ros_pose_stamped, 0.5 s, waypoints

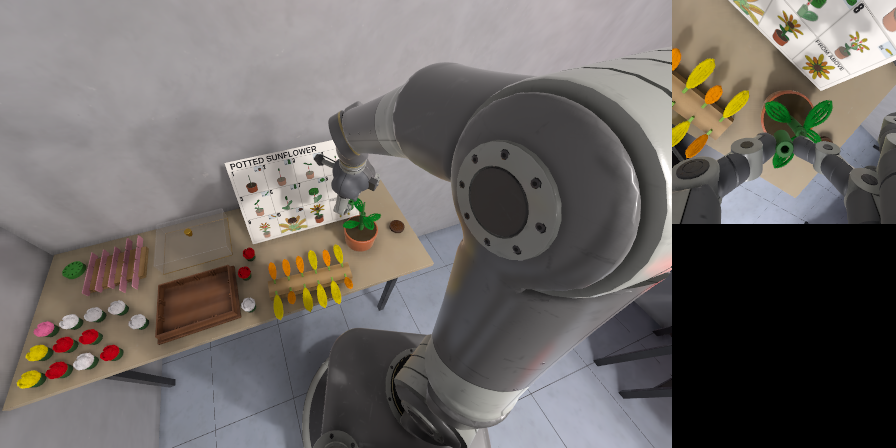R 502 171 250, 22 -1 -98, 88 -44 20, 13, tips 0 -19 175, 30 102 174, 0 17 177, -30 94 176. Base. Camera 13 164 811, 58 6 -81, 10 -99 0
pose: {position: {x: 0.5022, y: 0.1709, z: 0.2503}, orientation: {x: 0.843, y: 0.526, z: 0.093, w: 0.062}}
gripper: {position: 0.0134}
thumb: {thumb_x: 0.0000, thumb_y: -0.0193, thumb_z: 0.1754}
index: {index_x: 0.0303, index_y: 0.1016, index_z: 0.1742}
middle: {middle_x: 0.0000, middle_y: 0.0174, middle_z: 0.1771}
ring: {ring_x: -0.0303, ring_y: 0.0942, ring_z: 0.1759}
base: {forward: 0.0000, left: 0.0000, turn_left: 0.000}

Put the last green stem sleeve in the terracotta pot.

pose: {position: {x: 0.5357, y: 0.1201, z: 0.2565}, orientation: {x: 0.845, y: 0.521, z: 0.094, w: 0.067}}
gripper: {position: 0.0000}
thumb: {thumb_x: 0.0000, thumb_y: -0.0134, thumb_z: 0.1727}
index: {index_x: 0.0303, index_y: 0.1074, index_z: 0.1697}
middle: {middle_x: 0.0000, middle_y: 0.0081, middle_z: 0.1740}
ring: {ring_x: -0.0303, ring_y: 0.0943, ring_z: 0.1758}
base: {forward: -0.0001, left: 0.0000, turn_left: -0.001}
